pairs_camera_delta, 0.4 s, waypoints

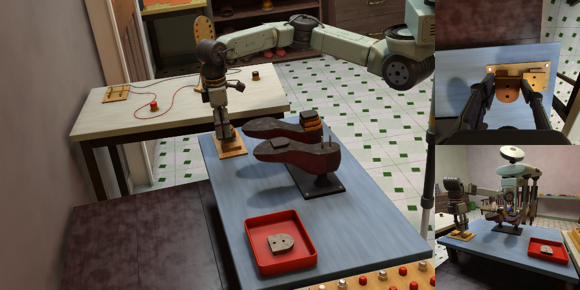R 15 -52 1498, 13 87 48, -9 -47 88, 50. Base. Camera 757, -13 -87 -48

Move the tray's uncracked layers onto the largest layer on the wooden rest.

position x=+0 y=-14 z=+53 rotation rx=+0.0 ry=+0.1 rz=+0.0 grip=-10 | base forward=+0 left=+0 turn_left=+0.0
